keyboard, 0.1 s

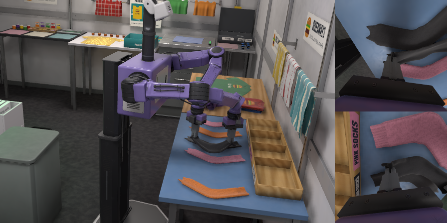R 376 842 1766, 0 100 0, -96 0 -27, 3. L 194 840 1800, 0 100 0, 79 0 -61, 3. Base. Camera 1709, 2 37 93, 100 -6 0

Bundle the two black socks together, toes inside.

R> d1 f3 w10 x2 L> d1 f3 w10 x3
